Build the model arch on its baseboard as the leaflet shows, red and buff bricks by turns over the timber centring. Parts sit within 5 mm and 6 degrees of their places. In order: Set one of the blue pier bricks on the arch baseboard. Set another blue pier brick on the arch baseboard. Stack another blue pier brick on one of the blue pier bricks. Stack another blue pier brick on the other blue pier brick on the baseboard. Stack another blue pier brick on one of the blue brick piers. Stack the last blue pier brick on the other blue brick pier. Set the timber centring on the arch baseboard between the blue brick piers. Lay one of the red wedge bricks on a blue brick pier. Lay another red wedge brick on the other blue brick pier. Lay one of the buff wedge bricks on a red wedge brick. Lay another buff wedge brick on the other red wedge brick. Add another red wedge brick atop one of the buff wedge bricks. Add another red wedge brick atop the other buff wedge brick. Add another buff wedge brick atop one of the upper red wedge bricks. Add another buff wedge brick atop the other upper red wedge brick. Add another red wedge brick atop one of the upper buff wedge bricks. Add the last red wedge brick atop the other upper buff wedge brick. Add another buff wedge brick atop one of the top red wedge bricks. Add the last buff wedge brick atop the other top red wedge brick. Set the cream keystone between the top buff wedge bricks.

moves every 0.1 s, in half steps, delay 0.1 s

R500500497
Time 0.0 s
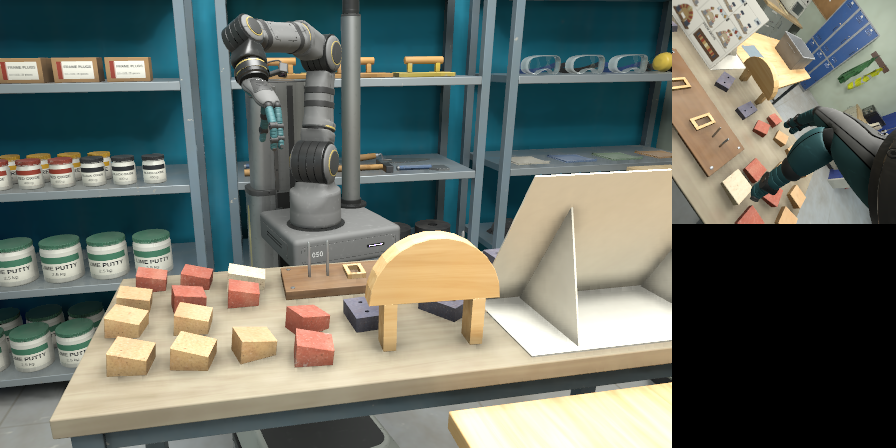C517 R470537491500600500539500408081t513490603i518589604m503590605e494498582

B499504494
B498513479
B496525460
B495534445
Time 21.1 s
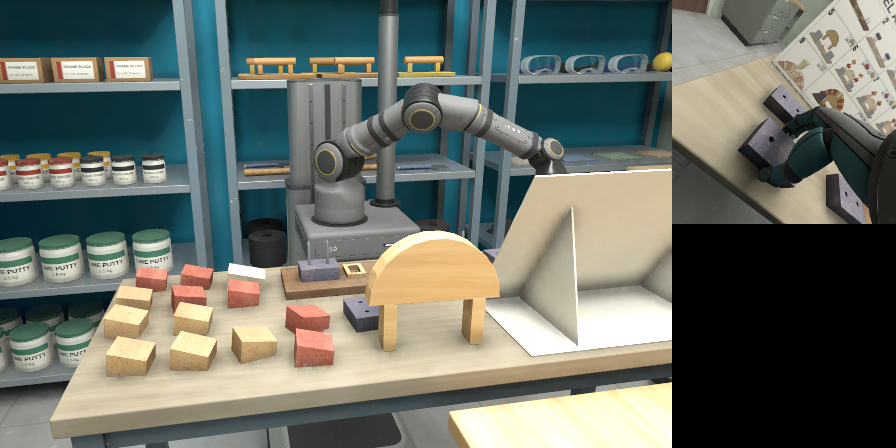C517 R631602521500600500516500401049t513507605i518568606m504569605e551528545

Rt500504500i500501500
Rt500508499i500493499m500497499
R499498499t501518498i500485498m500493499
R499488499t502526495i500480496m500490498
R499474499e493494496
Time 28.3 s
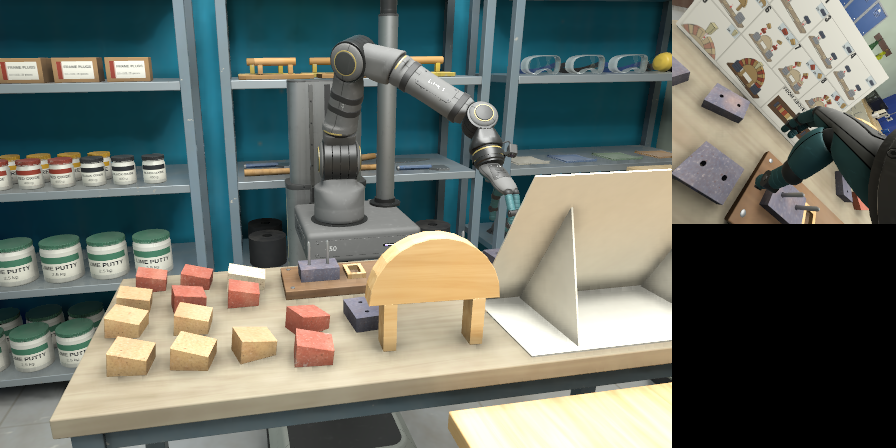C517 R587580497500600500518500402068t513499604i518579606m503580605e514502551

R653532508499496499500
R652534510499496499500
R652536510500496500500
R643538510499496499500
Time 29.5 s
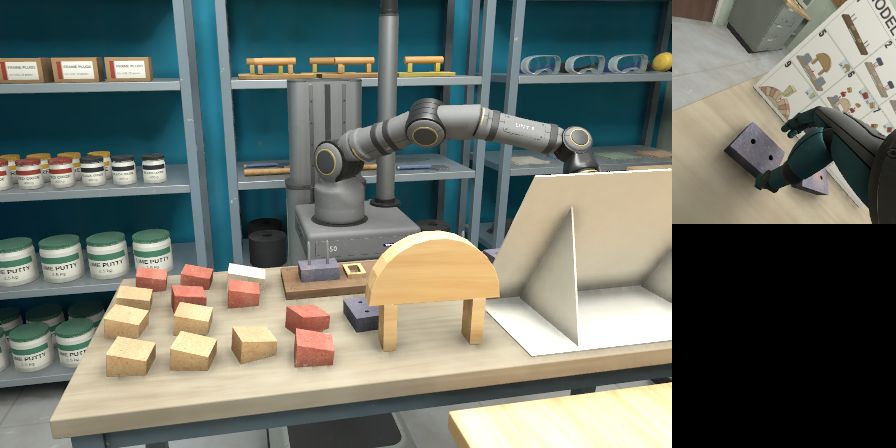C517 R638594500500600500522500402068t513499604i518579606m503580605e553536541

hold
hold
R501512499t500506500i500496500m500495500
R506528500
R508540500t500505500i500496500m500495500
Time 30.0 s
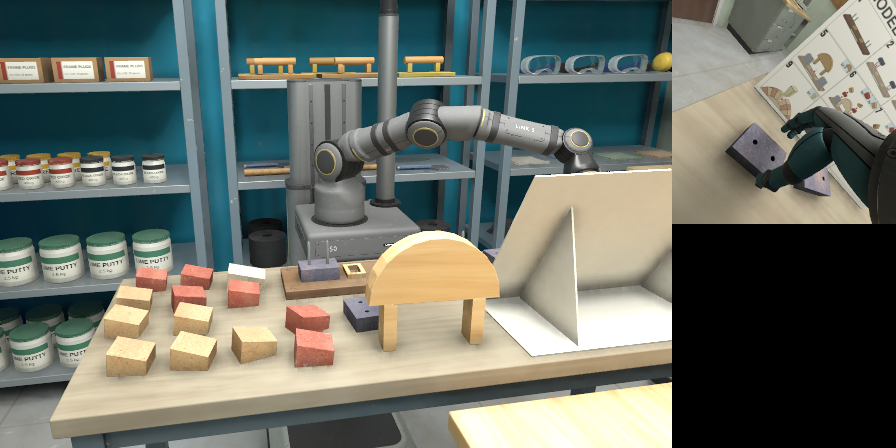C517 R638595500500600500522500403061t513503604i518577605m503576605e553537541

R510544501t499505500i500496500m500495500
R507536498t499505500i500496500m500495500
R506528500t500505500i500496500m500495500
R503516500t500505500i500496500m500495500
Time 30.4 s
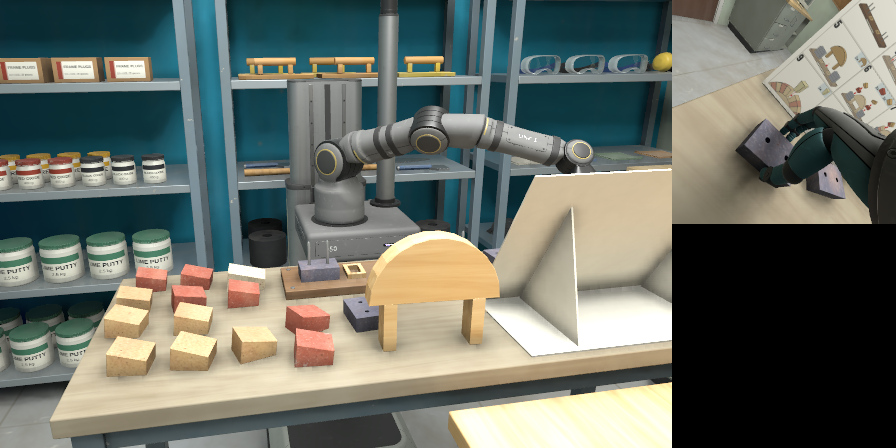C517 R640601500500600500522500403051t513508604i518572605m503571605e555540541

Rt500499500i500496500m500495500
Rt500499500i500495500m500500501
Ri500495500m500501500
Rt501505500i500498500m500498500
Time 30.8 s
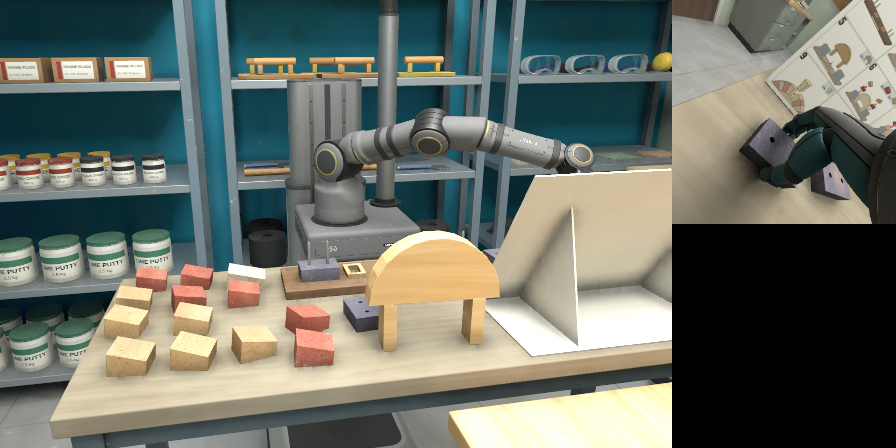C517 R640602500500600500522500403048t512508604i518568606m503569605e556541542

Rt501516499i500491499m500494499
R499488501t502526495i500485497m500491498e497502494
R497474500t502527494i500482496m500490497
R497452500t502528493i499481496m500488497
R499436499t502528494
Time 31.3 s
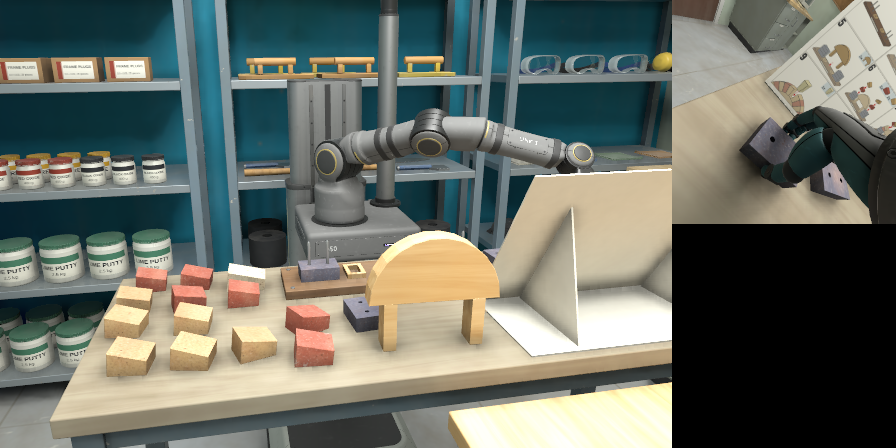C517 R640600501500600500522500403044t513510604i518567605m503568605e555541541

R499432499
R499440499m501489498
R497458500
R497476500
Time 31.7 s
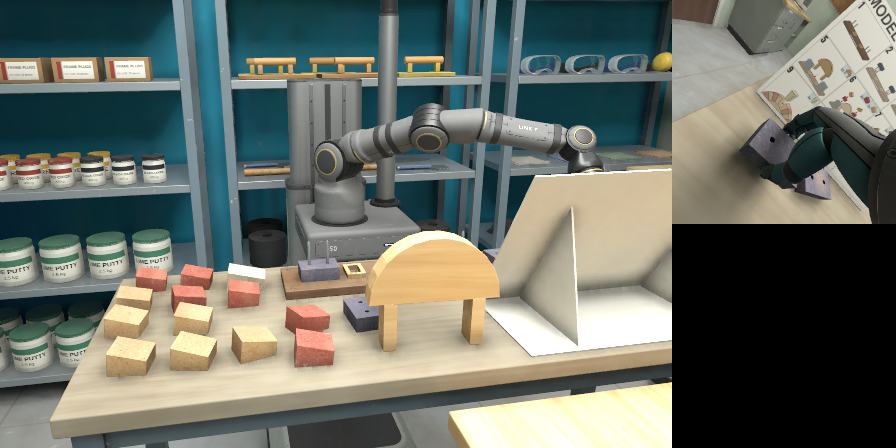C517 R640592501500600500522500403044t513510605i517567605m503567605e555538542

R497488500
hold
hold
hold
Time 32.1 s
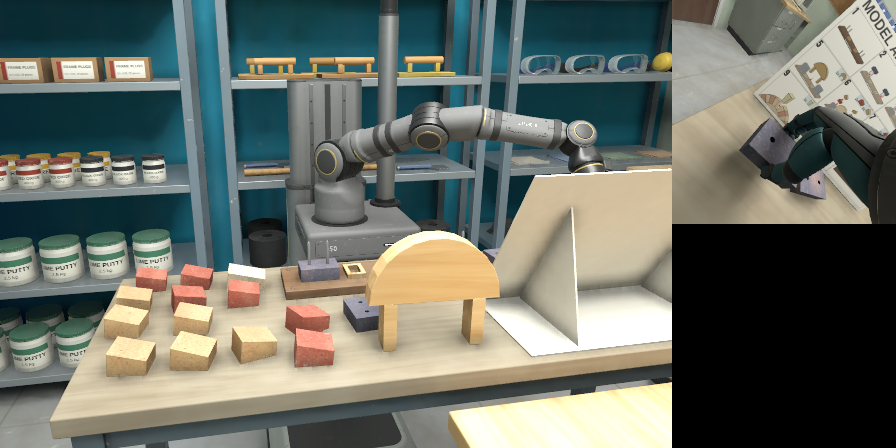C517 R640590501500600500522500403044t513510605i517567605m504567605e555538542

R483488498
R466478495
R435466493
R408460489
R382456487
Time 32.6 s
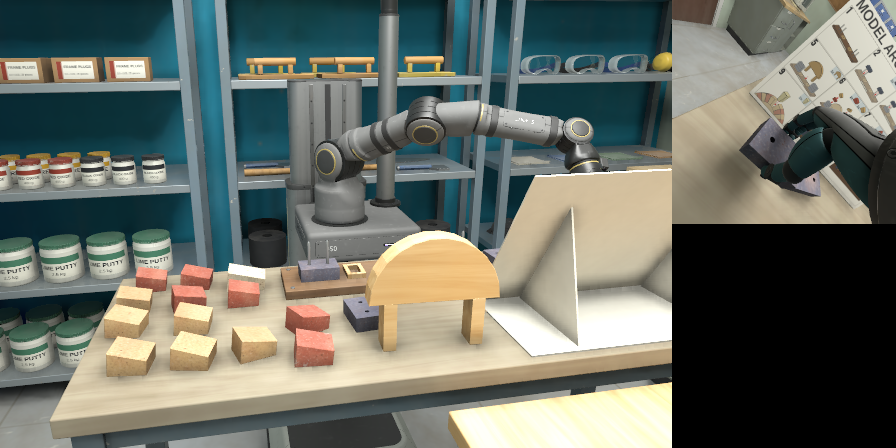C517 R637588500500600500522500403044t513510605i517567605m504567605e551533540

R364456486e382400490
R354458485501502501500
R348458485
R348460485t501529493
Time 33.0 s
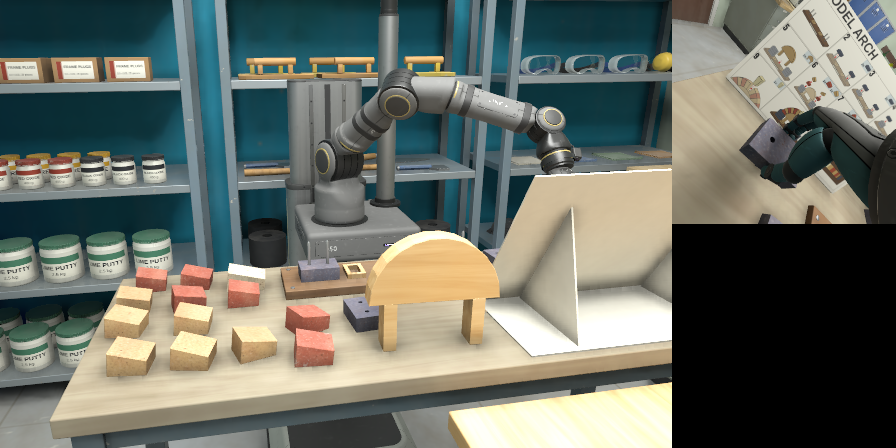C517 R619582498501600500522500403044t513510605i517567605m504567605e534518538

R348462485501502501500
R348464485
R347468483501504501500
R347470483
